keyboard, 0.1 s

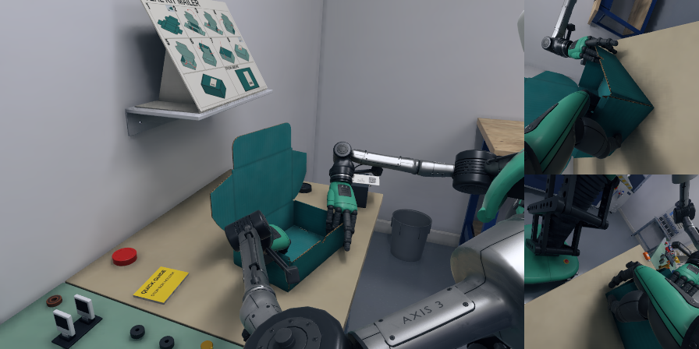R 212 503 843, -14 99 -9, 2 -9 -100, 48, tips 15 53 118, 20 86 127, 4 148 107, -12 57 121, -25 61 109. L 10 487 688, -25 89 38, -68 12 -73, 23, tips 15 -30 123, 21 -69 125, 4 -67 125, -12 -65 122, -27 -67 109. Base. Camera 521, 0 37 93, 100 -1 0

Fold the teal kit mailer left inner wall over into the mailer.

R> x15 L> a1 s1 x18 thumb 0 -1 0 index 0 2 0 middle 0 2 0 ring 0 1 0 little 0 1 0
